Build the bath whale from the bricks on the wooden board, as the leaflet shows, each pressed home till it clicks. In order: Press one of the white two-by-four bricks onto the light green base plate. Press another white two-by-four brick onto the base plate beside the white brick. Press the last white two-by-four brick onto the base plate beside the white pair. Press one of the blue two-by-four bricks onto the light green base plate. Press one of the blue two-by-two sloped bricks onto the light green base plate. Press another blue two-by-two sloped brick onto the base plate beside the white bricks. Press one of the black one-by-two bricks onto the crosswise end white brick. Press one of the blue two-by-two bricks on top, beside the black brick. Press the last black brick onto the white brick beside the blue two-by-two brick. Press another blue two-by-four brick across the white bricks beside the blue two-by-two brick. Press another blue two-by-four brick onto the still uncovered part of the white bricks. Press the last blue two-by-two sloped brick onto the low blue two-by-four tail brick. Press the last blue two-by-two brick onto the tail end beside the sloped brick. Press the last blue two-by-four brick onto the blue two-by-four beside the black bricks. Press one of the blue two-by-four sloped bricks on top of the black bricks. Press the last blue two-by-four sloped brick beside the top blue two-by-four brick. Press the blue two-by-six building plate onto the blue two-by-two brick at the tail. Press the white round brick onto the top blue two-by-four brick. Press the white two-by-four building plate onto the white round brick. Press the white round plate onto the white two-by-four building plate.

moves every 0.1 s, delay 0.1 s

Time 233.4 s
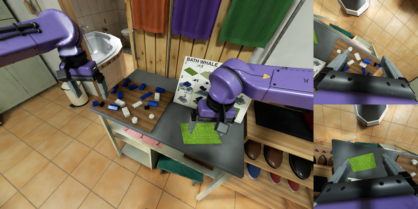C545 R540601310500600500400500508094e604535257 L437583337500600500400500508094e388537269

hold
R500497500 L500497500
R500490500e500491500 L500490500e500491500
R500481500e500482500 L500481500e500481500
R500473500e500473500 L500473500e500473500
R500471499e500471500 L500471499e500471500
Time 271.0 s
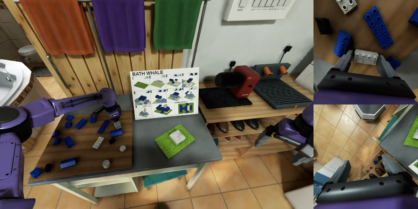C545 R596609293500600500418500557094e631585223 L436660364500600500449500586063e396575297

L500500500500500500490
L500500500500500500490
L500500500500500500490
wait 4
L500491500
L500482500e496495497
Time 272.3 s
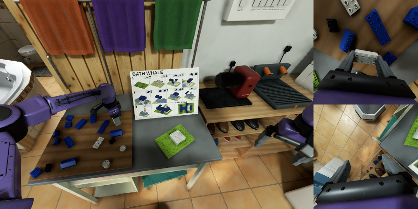C545 R596609293500600500418500557094e631585223 L438652364500600500449500586063e395572296

L555485491e524489513
L563491489500499500500e529492515
L566495489e534495517
L568497489e538494516
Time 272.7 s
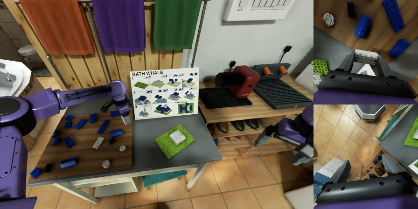C545 R596609293500600500418500557094e630585223 L455647361500600500448500585063e401568299

L568497489500499500500e542496516
L568498489e544497514
L568498488500498500500e546500513
L568498488
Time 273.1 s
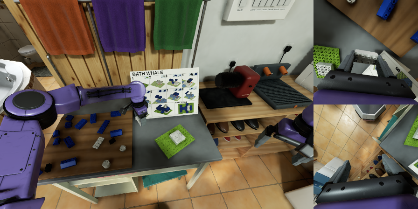C545 R596609293500600500418500557094e631585223 L477646357499600500447500585063e415567304

L568498488500498499500
L568498489
L568498489e555505503
L569498489501499500500e556508499
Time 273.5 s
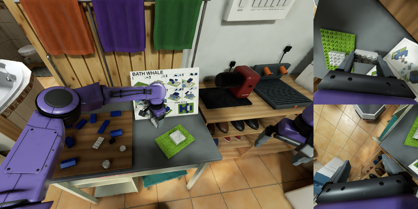C545 R596609293500600500418500557094e631585223 L502645353500600499445500584063e436567307

L569499488e558512496
L568500488501499499500
L563505489500499499500
L557509491
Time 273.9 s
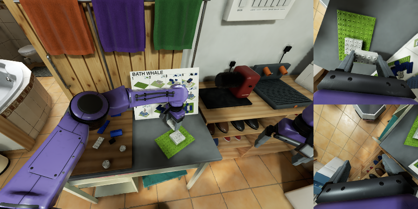C545 R596609293500600500418500557094e630585223 L522645349500600500445500583063e450570306

L543517493
L528521496
L513521498
L504517500
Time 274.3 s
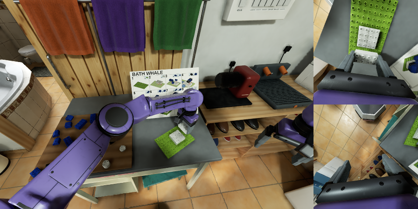C545 R596609293500600500418500557094e630585223 L535650347500600499444500583063e466577301

L501511500
L500507501
hold
hold
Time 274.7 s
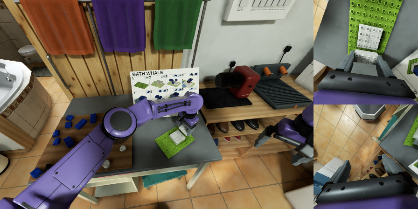C545 R596609293500600500418500557094e630585223 L536654347500600500444500583063e469580300

hold
L499500500
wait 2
L499503500
L499506500
L499509499
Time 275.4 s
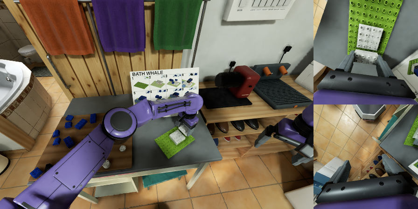C545 R596609293500600500418500557094e630585223 L536655347500600500444500583063e469580300

L499511499
L499511499
L498511499
L498509499
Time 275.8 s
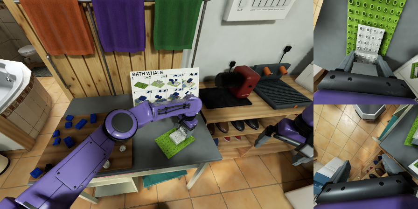C545 R596609293500600500418500557094e630585223 L536658347500600500444500583063e469582300

L498508499
L499509500
L500511500
L500514500
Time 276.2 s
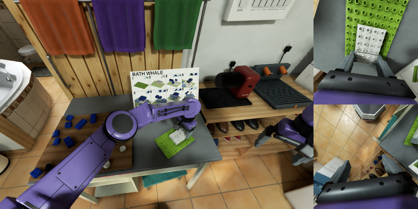C545 R596609293500600500418500557094e631585223 L536661347500600500444500583063e469583301

L500517500
L500511500e500509500
L500502500
L500501500
